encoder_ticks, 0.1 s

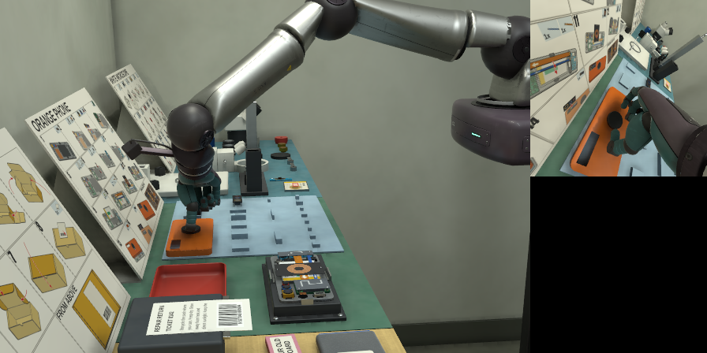R joints 2 78 39 54 105 -84 -46, 672 51 26, 0 0 -100, 0 -100 0, 28, tips 16 17 106, 16 77 107, 6 43 74, -10 40 66, -22 39 59. Torso joints 720. Base. Camera 589 1148 406, -5 -97 -25, -100 6 -2
2066,2937,2495,2661,3241,1090,1522,28,16,17,106,16,77,107,6,43,74,-10,40,66,-22,39,59,720,0,0,2048

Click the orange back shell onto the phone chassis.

2063,2948,2492,2655,3238,1096,1525,28,16,16,107,16,78,107,6,43,74,-10,40,66,-21,39,59,720,0,0,2048
